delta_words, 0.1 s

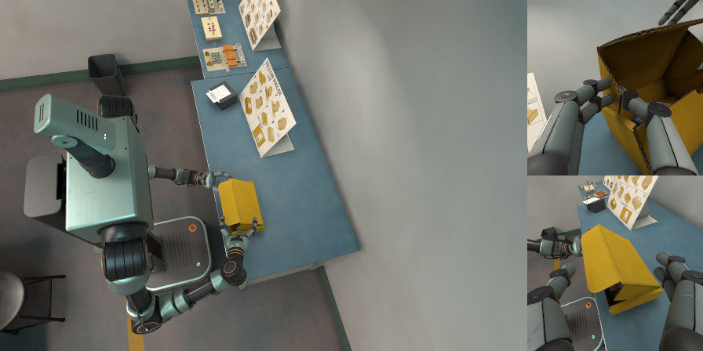R -6 1149 323, 3 44 90, 100 5 -6, 110, tips 0 -64 146, 12 63 147, -12 63 147. L -53 1259 529, 91 -32 -28, -13 40 -91, 1, tips 0 7 145, 12 -14 148, -12 -8 145. Base. Camera 2167, 7 91 42, 100 -8 0

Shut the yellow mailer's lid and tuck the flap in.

R right 11 down 2 away 22 tipnear 4 ccw 7 tipleft 6 open 1t500501500i500500500m500500500 L down 3 tipaway 1 close 1t500481489i500522491m500513494
